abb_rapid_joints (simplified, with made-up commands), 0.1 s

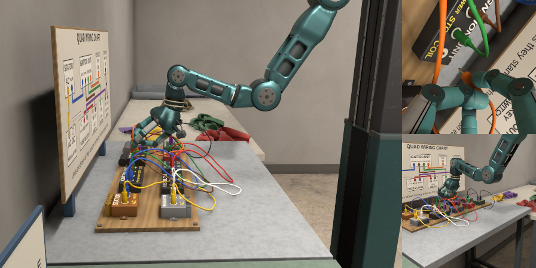R joints 2 24 85 2 -101 -12, 631 5 992, 73 13 -67, 66 11 75, 11, tips 0 15 131, 12 7 151, -11 6 151. Torso joints 811. Base. Camera 551 1150 1310, -10 -97 -24, -100 9 3
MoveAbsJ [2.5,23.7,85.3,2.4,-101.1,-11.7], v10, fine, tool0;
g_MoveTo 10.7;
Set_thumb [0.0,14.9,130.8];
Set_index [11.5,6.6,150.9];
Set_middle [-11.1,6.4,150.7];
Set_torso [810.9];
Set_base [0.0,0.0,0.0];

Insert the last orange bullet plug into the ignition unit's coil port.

MoveAbsJ [2.2,24.2,80.4,1.7,-98.4,-11.7], v200, fine, tool0;
g_MoveTo 0.0;
Set_thumb [0.0,14.8,130.8];
Set_index [-4.9,-2.0,140.6];
Set_middle [5.0,-2.1,140.6];
